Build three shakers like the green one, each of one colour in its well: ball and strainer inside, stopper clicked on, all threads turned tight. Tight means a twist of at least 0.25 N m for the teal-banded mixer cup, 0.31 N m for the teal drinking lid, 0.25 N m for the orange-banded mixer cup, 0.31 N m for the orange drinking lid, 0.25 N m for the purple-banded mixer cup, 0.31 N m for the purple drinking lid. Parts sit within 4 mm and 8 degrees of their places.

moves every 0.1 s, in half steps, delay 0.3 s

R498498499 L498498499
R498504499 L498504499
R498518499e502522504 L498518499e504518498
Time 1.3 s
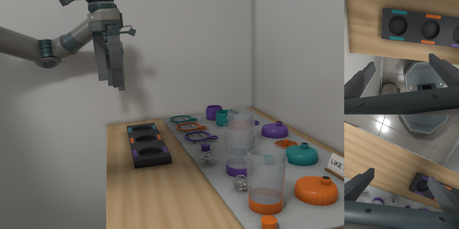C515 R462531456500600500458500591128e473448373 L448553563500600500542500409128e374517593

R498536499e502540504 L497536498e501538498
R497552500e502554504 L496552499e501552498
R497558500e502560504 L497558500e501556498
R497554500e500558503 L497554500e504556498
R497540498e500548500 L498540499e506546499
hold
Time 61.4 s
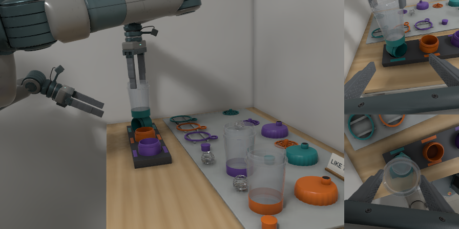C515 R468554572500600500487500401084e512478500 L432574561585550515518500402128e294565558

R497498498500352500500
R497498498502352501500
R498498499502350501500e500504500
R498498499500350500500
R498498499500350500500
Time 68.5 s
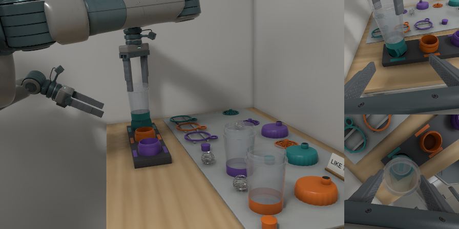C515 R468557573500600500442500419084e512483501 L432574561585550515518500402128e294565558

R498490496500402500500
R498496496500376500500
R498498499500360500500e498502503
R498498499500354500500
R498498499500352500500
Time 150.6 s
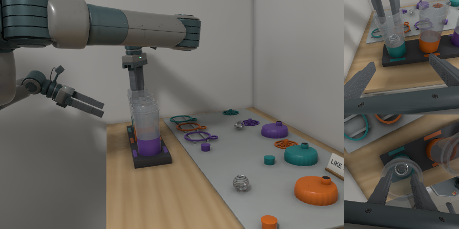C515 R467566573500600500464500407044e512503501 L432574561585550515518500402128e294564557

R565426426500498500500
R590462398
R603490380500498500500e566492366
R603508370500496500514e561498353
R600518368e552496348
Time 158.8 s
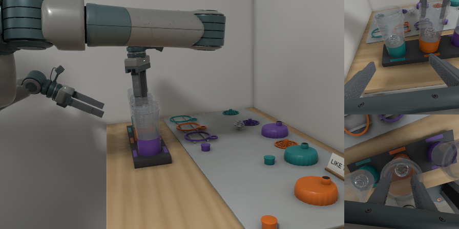C515 R473567540500600500472500404044e525503473 L432574561585550515518500402128e294565558

R498458499
R506424502e503462502
R524402506
R565420515
R606458524498500499514
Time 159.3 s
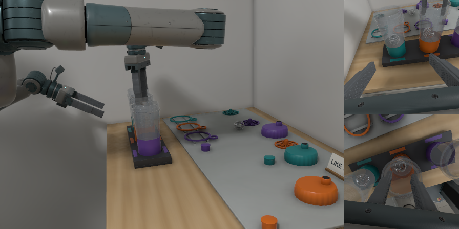C515 R473561540500600500472500404044e525500473 L432574561585550515518500402128e294565558

R636500530
R649528533500500497500
R651544534
R649554533501500496500
R648560531499500494500e499512502
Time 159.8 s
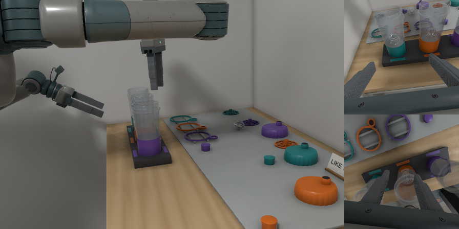C515 R491553544500600499472499404058e527495469 L432574561585550515518500402128e294565558

R647562533
R647566533
R645568532502500494500
R645570532
R643570530501500493500
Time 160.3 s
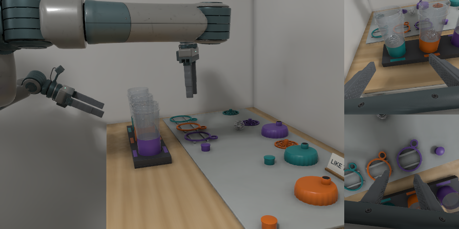C515 R522564551501600498472499404058e527498466 L432574561585550515518500402128e294565558

R636570530
R625566529
R601552523
R573538514502498494500
R542522508
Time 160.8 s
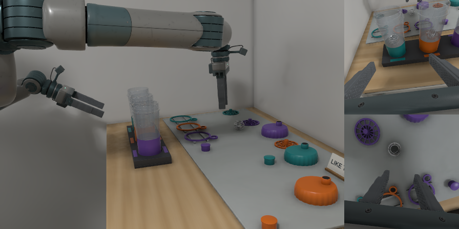C515 R555580558502600498471499404058e523504479 L432574561585550515518500402128e294565558

hold
hold
hold
hold
hold
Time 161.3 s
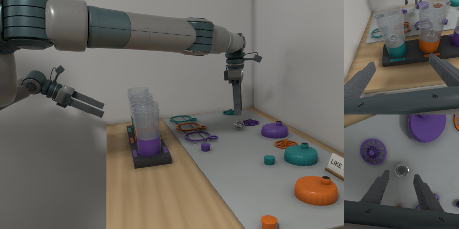C515 R565586560504600499472500404058e519507487 L432574561585550515518500402128e294565558

hold
R498522496
R498546496
R498566496
R498568499
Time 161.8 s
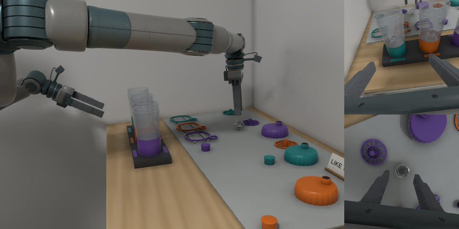C515 R565586560505600499472500404058e519507487 L432574561585550515518500402128e294565558

R497550498
R497528498
R497510498
R497500498500500500476
R497498498
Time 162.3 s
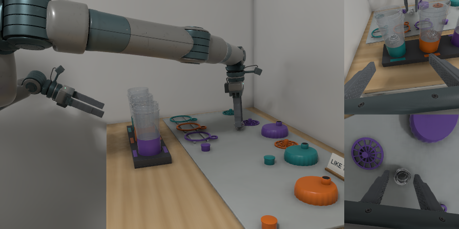C515 R565599560505600499472500404058e516513490 L432574561585550515518500402128e294565558

hold
hold
R497494498
R494478495
R488460493
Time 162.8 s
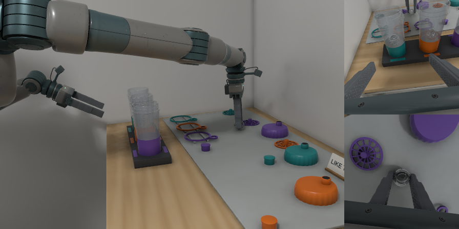C515 R565599560505600499472500404039e516514491 L432574561585550515518500402128e294565558

R468444480
R446434465
R427428451
R410420440500500503500
R393414432
R381410425499500504500
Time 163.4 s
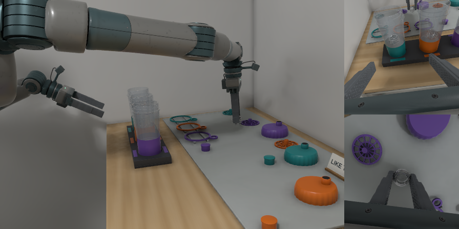C515 R560591557506600499472501404039e523508478 L432574561585550515517500402128e294565558

R375410420
R373410419498500506500
R371412418
R370414417498500506500
R368418415
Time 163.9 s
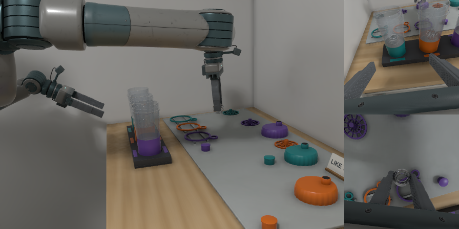C515 R541575544505600500472501404039e528502460 L432574561585550515517500402128e294565558

R368420415499500504500
R367424414499500504500
R364428414499500504500
R362436413499500504500
R364450414498500506500
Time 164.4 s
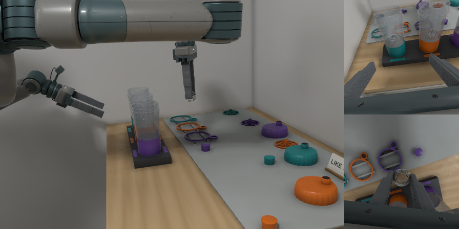C515 R511556527503600500472501404039e530495443 L432574561585550515517500402128e294565558

R373470419
R402498437
R436516458
R466518479
hold
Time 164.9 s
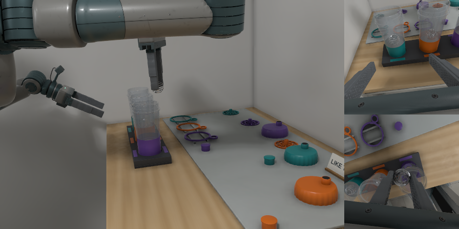C515 R485546510501600501472501404039e531493440 L432574561585550515517500402128e294565558

hold
hold
hold
R497502498
R497516498
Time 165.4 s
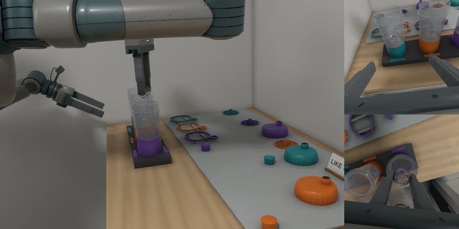C515 R479549506500600500472500404039e530494440 L433574561585550515517500402128e294565558

R497536498
R496562499e500514497
R496580499
R497580498
R497566498
R497540498
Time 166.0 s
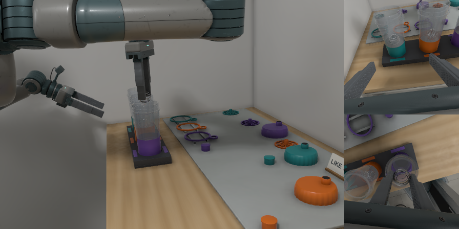C515 R479554506500600499472499404039e530495440 L432574561585550515518500402128e294565558

R497520498501500498510
R497504500501500498505
hold
hold
R498500499
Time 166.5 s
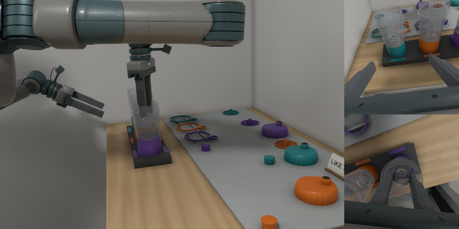C515 R479567506500600500472500404041e530499439 L432574561585550515518500402128e294565558

hold
R497494498
R497478498
R501454498
R518426499500496500500
